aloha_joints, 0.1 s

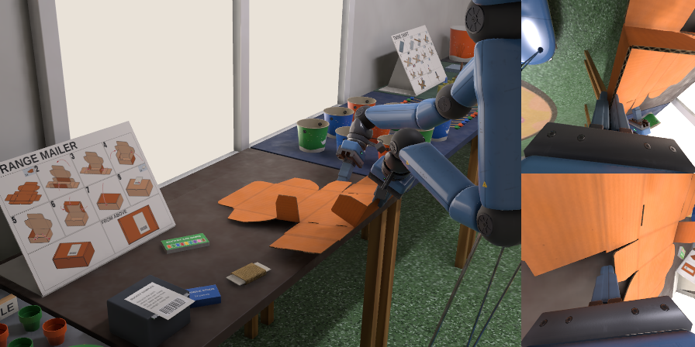R joints 15 31 45 38 -88 -21, 576 -205 781, 0 64 -77, -1 77 64, 0. L joints -33 -20 125 6 -72 -61, 357 11 863, 39 -37 -84, 91 1 42, 7. Torso joints 696. Base. Camera -217 1376 1513, 53 -76 -37, -82 -57 1
[-0.576, -0.353, 2.178, 0.100, -1.265, -1.072, 0.07, 0.262, 0.535, 0.781, 0.671, -1.542, -0.367, 0.00, 0.696, 0.000, 0.000, 0.000]

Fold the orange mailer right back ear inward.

[-0.466, -0.229, 2.031, 0.247, -1.442, -1.122, 0.00, 0.244, 0.522, 0.816, 0.673, -1.549, -0.339, 0.00, 0.696, 0.000, 0.000, 0.000]
